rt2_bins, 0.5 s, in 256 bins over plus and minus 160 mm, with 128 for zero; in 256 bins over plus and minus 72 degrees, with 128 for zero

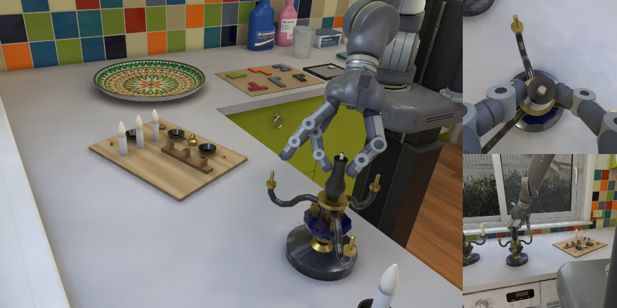R 531 357 226, 42 42 -81, 74 -67 3, 23, tips 0 -24 176, 30 98 175, 0 22 178, -30 106 172. Camera 1015 836 609, -40 -76 -50, -90 44 5

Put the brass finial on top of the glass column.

0 118 117 148 128 128 128 190 128 123 128 128 147 115 128 132 128 128 142 117
